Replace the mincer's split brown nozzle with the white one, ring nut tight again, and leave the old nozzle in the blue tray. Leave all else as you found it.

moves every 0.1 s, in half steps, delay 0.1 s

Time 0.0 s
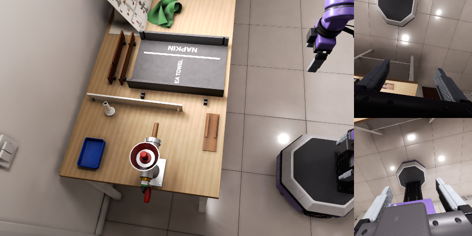C565 R602703403500600500517500599094e664671455 L607705312500600500483500401094e647691251

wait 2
L500500500498504501500
L497502499498508501500
L494502499497516502500
L490504499496524505500e499498503
L486504497493532507500e499496503
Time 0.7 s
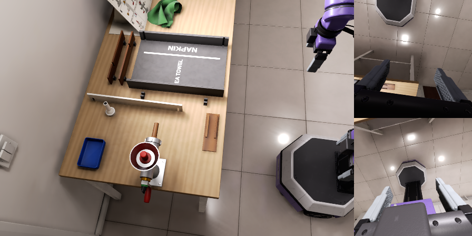C565 R602703403500600500517500599094e664671455 L607705312499600499479499402094e646691251

L485506498489538509500e500494504
L483506496486546508500e497494507
L481506495484552508500e497494507
L478506495481560507500e495492508
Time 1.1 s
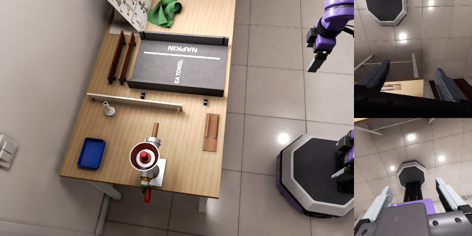C565 R602703403500600500517500599094e664671455 L604706312495600495461493408094e646690251

L475506494478566506500e495492508
L472506494475572506500e495492508
L471504492471578506500e496492509
L470504493467582504500e496492509
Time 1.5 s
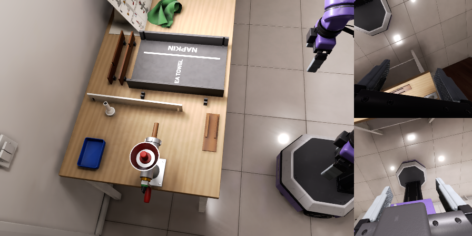C565 R602703403500600500517500599094e664671455 L600707311488598487432482429094e645689253

L468502494463588502500e495492510
L468500494460590499500e493490511
L465498493454594498500e493490511
L465496493450594496500e493490511
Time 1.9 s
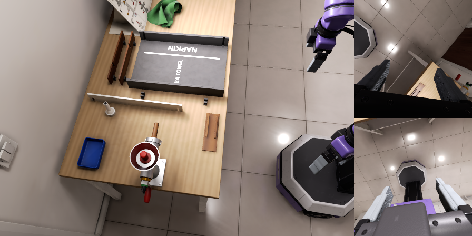C565 R602703403500600500517500599094e664671455 L595708310478595476408471473094e644688254

L465496493445596492500e494490513
L465492496440596487500e494490513
L465490496438596484500e494490513
L466488498435594482500e492490514
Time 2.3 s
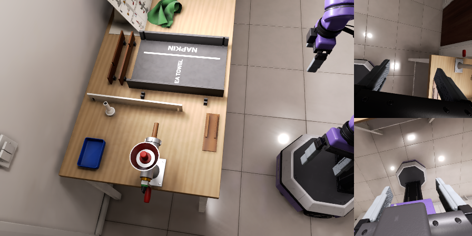C565 R602703403500600500517500599094e664671455 L590707309466587465408476531094e643686256

L467486499431592479500e493492511
L469484500427590477500e492492514
L469482503426586475500e492492514
L472480504425580474500e494492513
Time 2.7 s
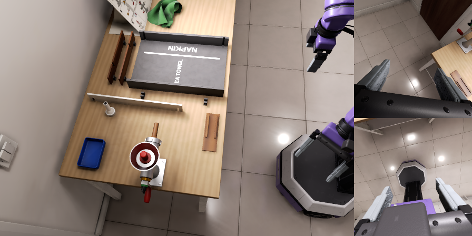C565 R602703403500600500517500599094e664671455 L584705308454576455436506576094e642685259

L473480505424576472500e494492513
L475478506424570472500e494492513
L476478508424566472500e494492513
L477478509425560474500e493494511
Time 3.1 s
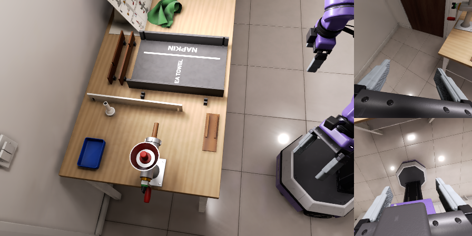C565 R602703403500600500517500599094e664671455 L580702309443564448477548584094e641683261

L480480510427556473500e495494510
L483480511429550473500e495494510
L486480511433544476500e495494510
L486482511439538477500e495496510
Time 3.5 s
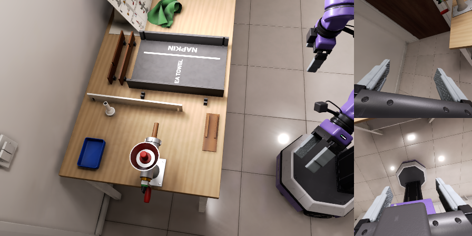C565 R602703403500600500517500599094e664671455 L576698310434551444511580559094e640682263

L489482512444534478500e494496509
L490484511448528481500e495496508
L492486510454524484500e497496507
L494488509461520487500e497498507
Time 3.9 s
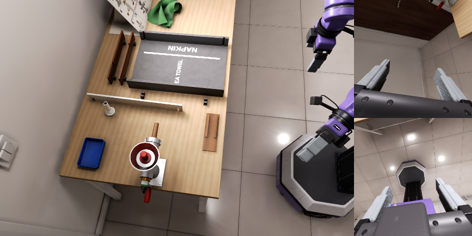C565 R602703403500600500517500599094e664671455 L574696312429542443529591530094e639681264

L495490508469516488500e498498504
L497492507476512491500e498498504
L498494504482508494500e499498503
hold
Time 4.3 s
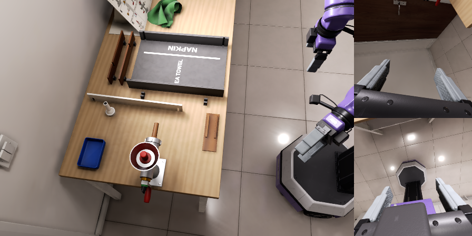C565 R602703403500600500517500599094e664671455 L573694314426535442539592505094e639681265

hold
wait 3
R497500499501502502500
R493502500500506504500
R486504500500510507500
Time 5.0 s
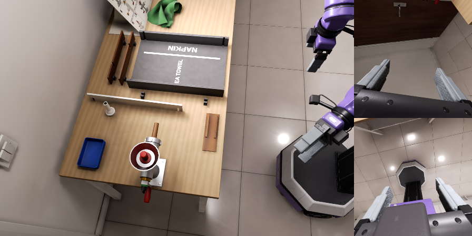C565 R602703403500600500517500598094e664671455 L573693314425533442541591500094e639681265

R477508498500514512500
R470510497500518514500
R462512495500524519500
R455512492498528523500
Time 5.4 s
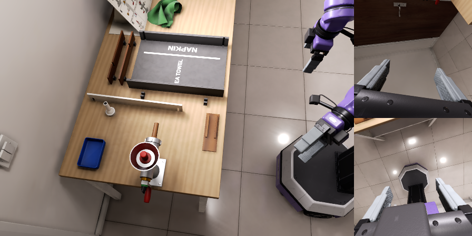C565 R599704402495600500524501597094e663671455 L573693314425533442540591500094e639681265

R448510488495532526500
R441510485492536529500
R434508480489540532500
R421502479486542542500
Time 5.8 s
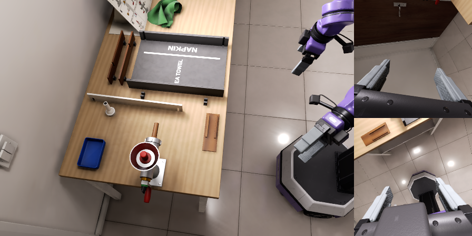C565 R591706401482598501540507592094e661672455 L573693314425533442540591500094e639681265

R404488477483542553500
R390470474479540565500
R384450468473538571500
R384436457465532576500
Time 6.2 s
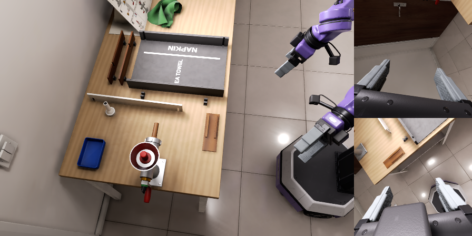C565 R577705397457590500556526579094e659674454 L573693314425533442540591500094e639681265

R391420443456526577500
R405408427446516576500
R424400411438506574500e486510500
R445394395432492568500e486510500
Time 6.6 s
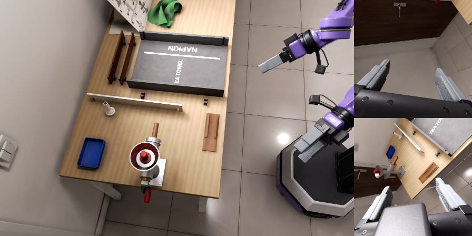C565 R559694389425565493549563560094e656675454 L573693314425533442540591500094e639681265

R468390381427480561500e485510498
R488396374426468551500e482512497
R502412370428456543500e476516496
R517434367432444530500e472520494
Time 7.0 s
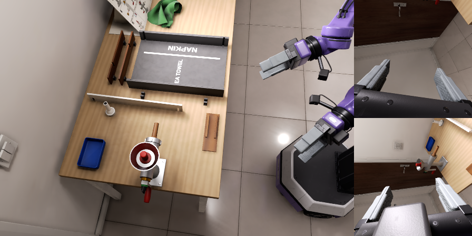C565 R551677372409529469519593531094e653677453 L573693314425533442540591500094e639681265

R534460366442434520500e470522493
R552486371449428506500e467524492
R552520397452430483500e467526497
R538552429450436458500e471528502
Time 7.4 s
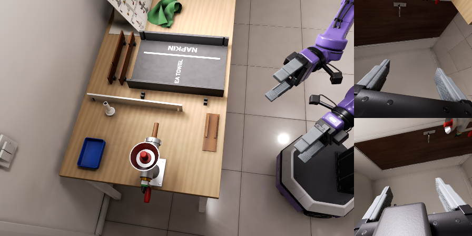C565 R555668351423501437502600499094e649679451 L573693314425533442541591500094e639681265

R526576458452444438500e473530505
R520586476456450426500e475530506
R524590485463454424500
R527588490469456423500
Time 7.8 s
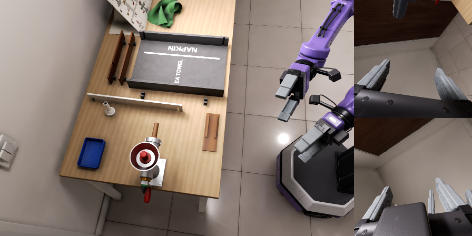C565 R561678341447498415533592478094e644684451 L573693314425533442541591500094e639681265

R530584495474458424500e482524504
R532578502480460426500e482520502
R533574503485464430500e483522503
R533570508489468434500e485520502
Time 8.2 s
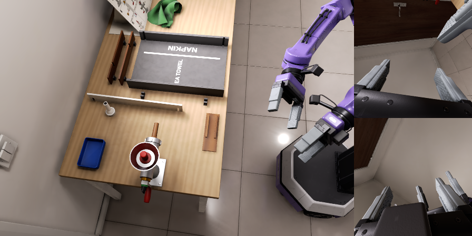C565 R565691340468502405572565477094e641688452 L573693314425533442540591500094e639681265

R531564509493472439500e487518501
R531556512497474446500e489516502
R528550511498476452500
R525542510498480459500
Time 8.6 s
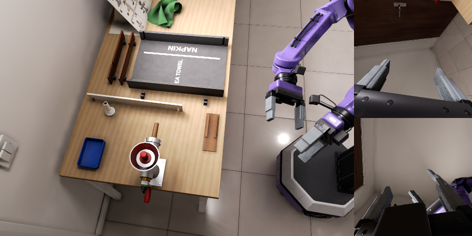C565 R570702341486505401593535489094e639691453 L573693314425533442540591500094e639681265

R521534508499484465500
R517528508499488472500
R513520506502490480500
R509512504
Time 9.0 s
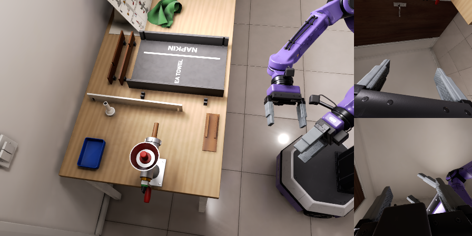C565 R574708343497506400599514498094e637693453 L573693314425533442541591500094e639681265

hold
hold
hold
R500500500500500500500
B503500499
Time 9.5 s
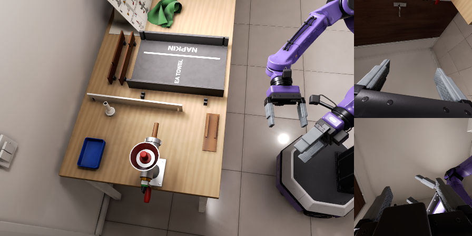C565 R575710343500507400600509501094e637694453 L573693314425533442540591500094e639681265

B510500498
B521500496
B532500493
B542500490
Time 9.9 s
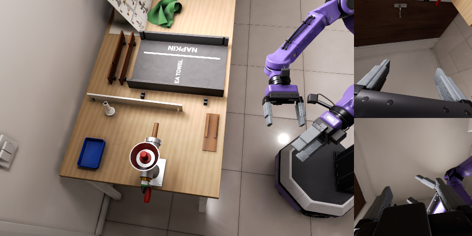C565 R572709344500507400600509500094e634694454 L570693315425533443540592500094e635681266

B550499488
B558499487
B564499486
B569499486
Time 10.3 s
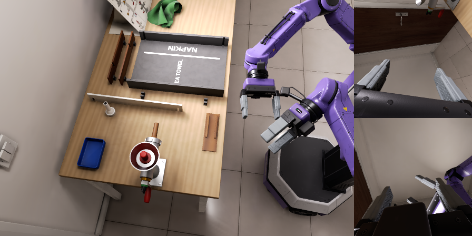C565 R552710352496507400600509497094e618694460 L549693323423533445540591499094e612681272

B572499484
B574499484
B574499484
B571499484
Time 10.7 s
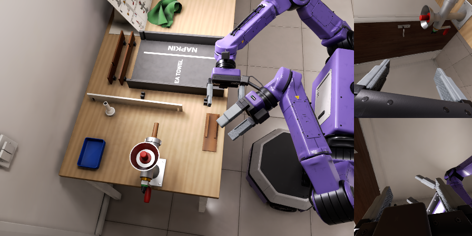C565 R523710364492507401599509493094e594694469 L519693335421533449540591497094e581681281

B567499485
B562499486
B556499488
B547499490
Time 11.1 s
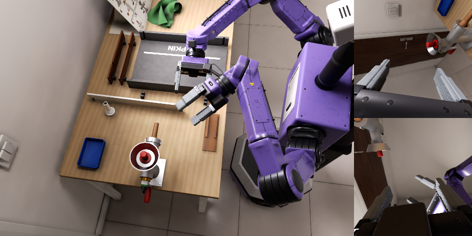C565 R496710377488507401599509489094e571694478 L490694348419533452540591495094e550681292

B538500493
R506496499500500500500 B527500495
B517500497
hold
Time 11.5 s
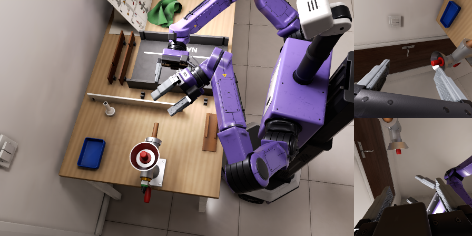C565 R481710385486507401599509487094e558694484 L475694356418533454540591494094e533681299

hold
hold
hold
hold
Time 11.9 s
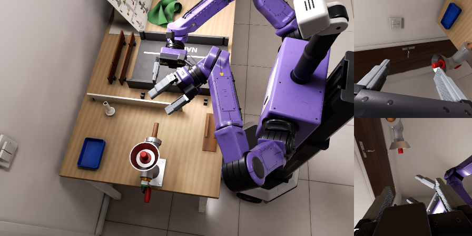C565 R480710386486507401599509486094e557694485 L473693357418533454540591494094e531681299

R494510499 L499510503
R491522494 L503520505501500502500
R482548486499500503500 L507542507500500504500
R471574480500500504500 L507564512
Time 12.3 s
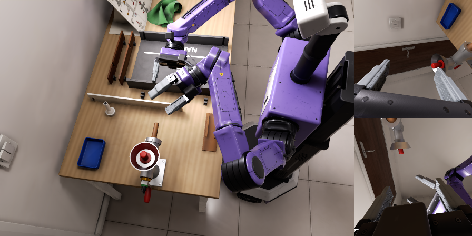C565 R479711386485507401599509486094e556694485 L473695357418533454540592494094e531681300

R463600474501500506500 L509588518500500504500
R455616469503500508500 L510602520501500506500
R454626467503500508500 L512602519501500506500
R454626467500500507500 L512594516501500506500e478498533
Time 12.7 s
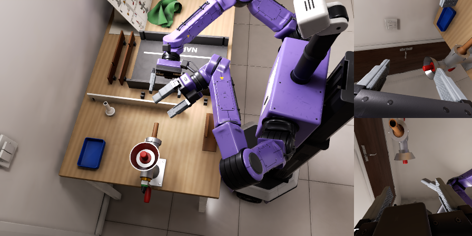C565 R474724382486507401598512486094e550702481 L474707360417531454537593494094e529680302

R458620470500500507500 L508572514
R462608472 L506550510
R470582478500502504500 L503528505501502502500
R482558486
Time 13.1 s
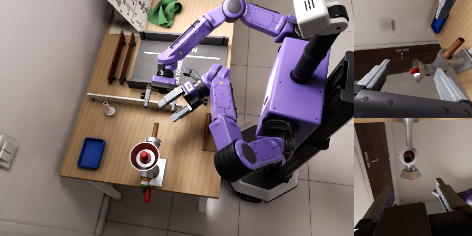C565 R466744377486507401598516487094e542716474 L476720362416528454534594495094e526680307

R490530492
hold
hold
hold
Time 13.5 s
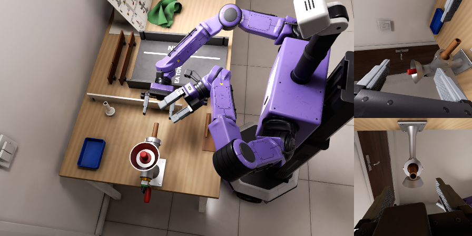C565 R464751375485506401598517487094e540721471 L476721362415528455534594495094e526680307

hold
R499502491500500496481
R497504480497500488500
R495508461492500476500
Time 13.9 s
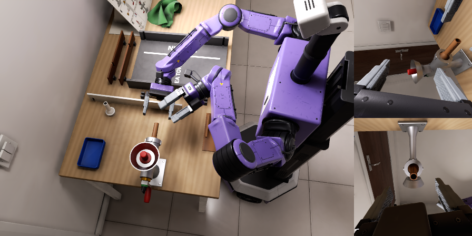C565 R464751374485507401598516486077e540721471 L476721362415528455534594495094e526680307

R491512444488502465500
R490514431485502457500
R490516426485502453500
R491514428487502452500
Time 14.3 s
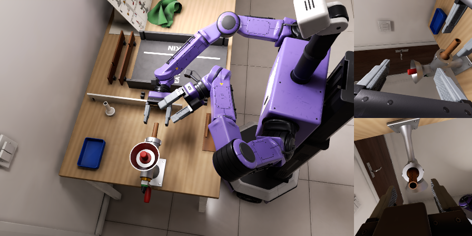C565 R463753367486504401599500486075e538724464 L476721362415528455534594495094e526680307

R490512431487502452500
R492508437488502451500
R493506443491502451500
R493502455495502461500
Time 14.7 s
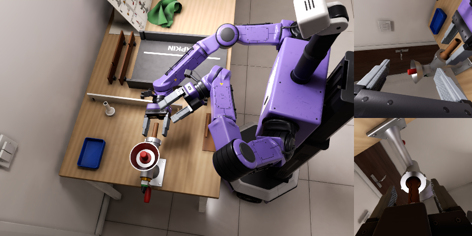C565 R461755356486501401595472486075e536729453 L476721362415528455534594495094e526680307

R496502467494502464500
R497500480490502438500
R497500492484500402500
R499500498479500372500
